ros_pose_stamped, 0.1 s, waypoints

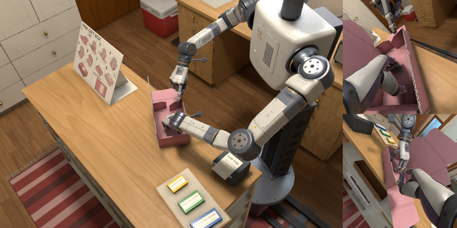R 408 -240 922, 11 12 -99, 66 73 16, 0, tips 33 78 94, 30 112 121, 5 41 64, -10 38 59, -22 37 55. L 500 -72 857, 0 -1 -100, -8 100 -1, 50, tips 15 -16 123, 21 -81 125, 4 -81 125, -13 -82 122, -27 -85 109. Base. Camera 732 832 2092, -15 -62 -77, -95 32 -7
right_pose: {position: {x: 0.4084, y: -0.2400, z: 0.9222}, orientation: {x: 0.359, y: 0.930, z: 0.075, w: 0.031}}
right_gripper: {position: 0.0000}
right_thumb: {thumb_x: 0.0330, thumb_y: 0.0783, thumb_z: 0.0944}
right_index: {index_x: 0.0296, index_y: 0.1121, index_z: 0.1210}
right_middle: {middle_x: 0.0051, middle_y: 0.0406, middle_z: 0.0635}
right_ring: {ring_x: -0.0098, ring_y: 0.0376, ring_z: 0.0586}
right_little: {little_x: -0.0222, little_y: 0.0375, little_z: 0.0546}
left_pose: {position: {x: 0.5000, y: -0.0723, z: 0.8568}, orientation: {x: -0.041, y: 0.999, z: -0.003, w: 0.001}}
left_gripper: {position: 0.0501}
left_thumb: {thumb_x: 0.0150, thumb_y: -0.0158, thumb_z: 0.1234}
left_index: {index_x: 0.0207, index_y: -0.0812, index_z: 0.1248}
left_middle: {middle_x: 0.0041, middle_y: -0.0808, middle_z: 0.1247}
left_ring: {ring_x: -0.0127, ring_y: -0.0824, ring_z: 0.1216}
left_little: {little_x: -0.0275, little_y: -0.0847, little_z: 0.1090}
base: {forward: 0.0000, left: 0.0000, turn_left: 0.000}

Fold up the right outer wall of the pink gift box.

right_pose: {position: {x: 0.4040, y: -0.2809, z: 0.9194}, orientation: {x: 0.375, y: 0.919, z: 0.111, w: 0.047}}
right_thumb: {thumb_x: 0.0331, thumb_y: 0.0788, thumb_z: 0.0948}
right_index: {index_x: 0.0291, index_y: 0.1112, index_z: 0.1210}
right_middle: {middle_x: 0.0051, middle_y: 0.0397, middle_z: 0.0643}
right_ring: {ring_x: -0.0099, ring_y: 0.0376, ring_z: 0.0585}
right_little: {little_x: -0.0220, little_y: 0.0375, little_z: 0.0546}
left_pose: {position: {x: 0.4992, y: -0.0690, z: 0.8481}, orientation: {x: -0.041, y: 0.999, z: -0.001, w: -0.001}}
left_gripper: {position: 0.0544}
left_thumb: {thumb_x: 0.0151, thumb_y: -0.0128, thumb_z: 0.1246}
left_index: {index_x: 0.0206, index_y: -0.0818, index_z: 0.1250}
left_middle: {middle_x: 0.0041, middle_y: -0.0825, middle_z: 0.1258}
left_ring: {ring_x: -0.0127, ring_y: -0.0826, ring_z: 0.1216}
left_little: {little_x: -0.0274, little_y: -0.0843, little_z: 0.1089}
base: {forward: 0.0002, left: 0.0002, turn_left: 0.000}
